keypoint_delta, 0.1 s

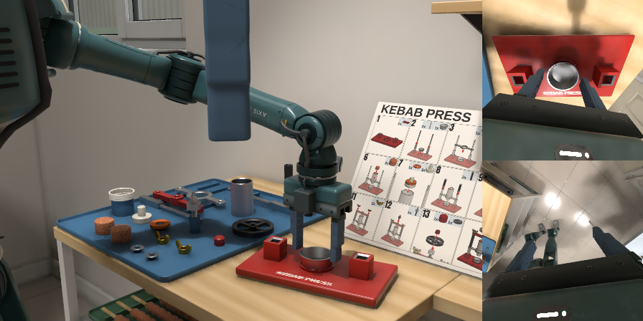R -9 43 327, 0 100 0, 3 0 -100, 110. L 123 373 873, 0 100 1, 72 1 -69, 70. Base. Camera 425, -1 24 97, 100 2 0

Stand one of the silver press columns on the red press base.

R500500500 L497477511475499529530501470 B500500500
